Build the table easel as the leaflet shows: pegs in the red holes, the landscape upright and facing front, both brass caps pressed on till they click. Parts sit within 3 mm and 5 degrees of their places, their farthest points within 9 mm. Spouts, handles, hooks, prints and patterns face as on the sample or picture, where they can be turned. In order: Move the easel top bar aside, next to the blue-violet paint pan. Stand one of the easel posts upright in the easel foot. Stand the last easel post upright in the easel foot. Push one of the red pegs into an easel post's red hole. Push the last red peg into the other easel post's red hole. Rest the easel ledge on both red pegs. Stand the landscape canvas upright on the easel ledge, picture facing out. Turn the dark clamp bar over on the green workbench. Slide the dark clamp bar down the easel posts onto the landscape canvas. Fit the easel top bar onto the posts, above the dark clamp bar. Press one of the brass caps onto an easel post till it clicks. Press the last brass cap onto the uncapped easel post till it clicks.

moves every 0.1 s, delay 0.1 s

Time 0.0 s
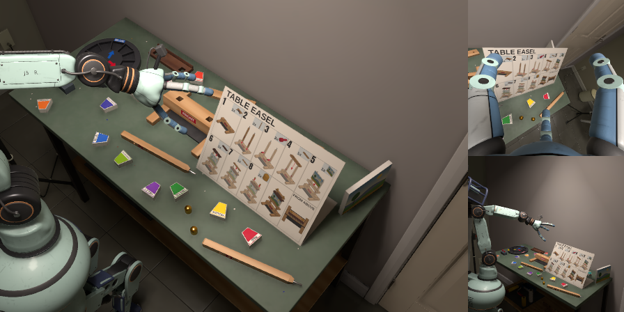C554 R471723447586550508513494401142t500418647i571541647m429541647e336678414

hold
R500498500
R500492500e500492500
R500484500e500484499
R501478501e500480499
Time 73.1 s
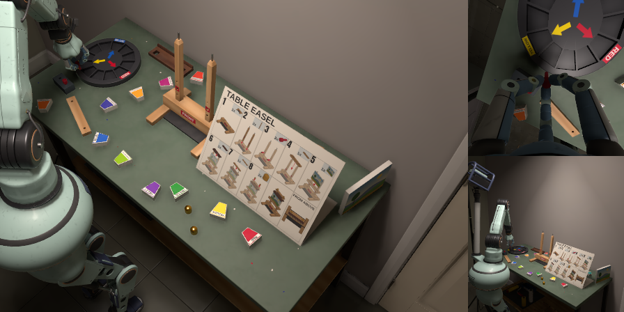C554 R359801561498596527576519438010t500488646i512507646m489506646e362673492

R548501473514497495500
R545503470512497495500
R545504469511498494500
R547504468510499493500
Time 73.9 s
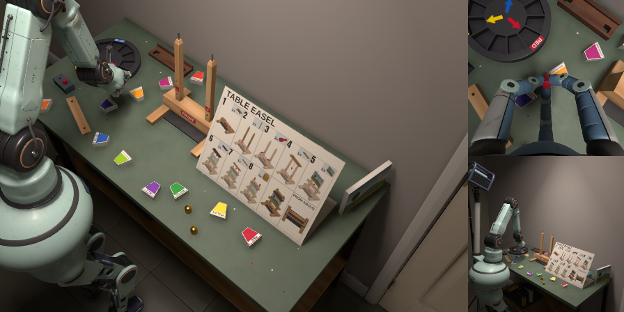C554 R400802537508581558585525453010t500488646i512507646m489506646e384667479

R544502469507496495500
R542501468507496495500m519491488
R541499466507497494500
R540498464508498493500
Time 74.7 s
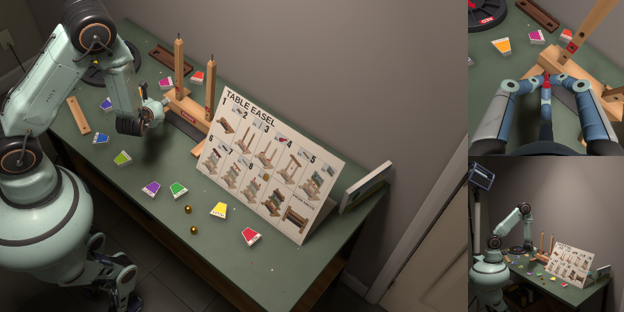C554 R436800508518559579591520465010t500488646i512507646m489506646e416675461

R527494482513508489500
R524495486513510489500
R523496487512511489500
R522497487510512489500
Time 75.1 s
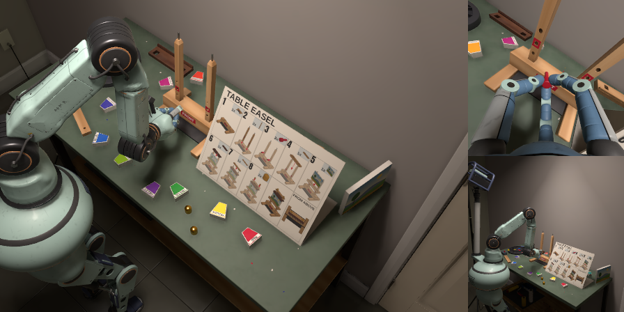C554 R449797501536539585589513457010t500488646i512507646m489506646e428684453

R521497486509512489500
R519498486507512488500
R518499487506513488500
R516500491504511490500
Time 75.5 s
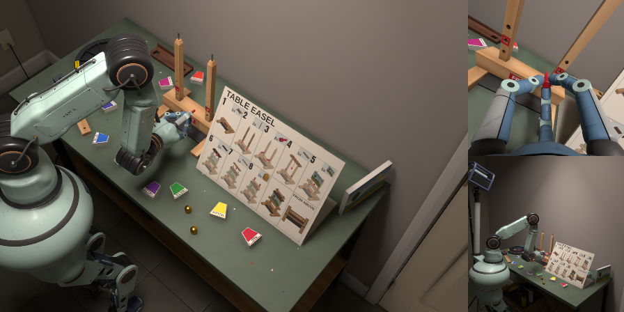C554 R458795495556521580582504442010t500488646i512507646m489506646e436695452

R514501497502508493500
R510501501502505496500
hold
hold
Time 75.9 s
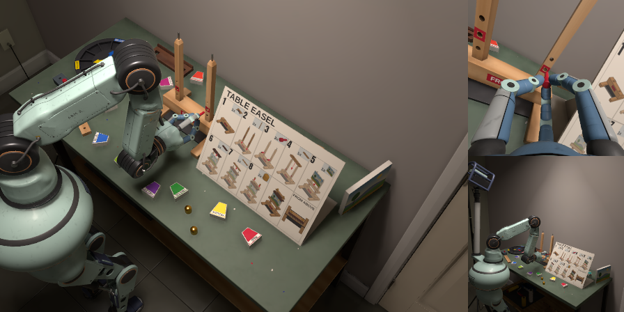C554 R464795493565512575575499434010t500488646i512507646m489506646e439702456

R500500500
hold
hold
Ri481491488
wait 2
R500501501
R502501503
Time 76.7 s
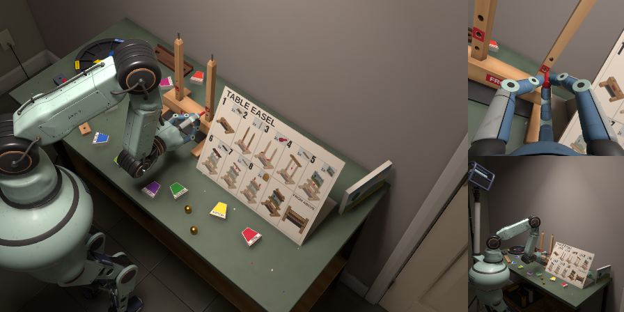C554 R464795493565512575575500434010t500488646i512507646m489506646e439702456

R503502505
R503502505
R502502505500500501500
R502501505
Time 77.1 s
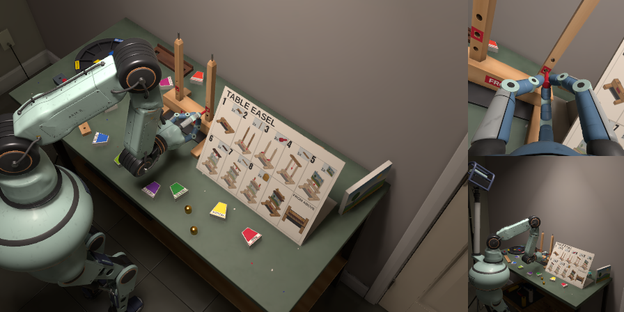C554 R465796495565512575575500434010t500488646i512507646m489506646e439703457

R503501504
R504501504
R503501504
R503501504
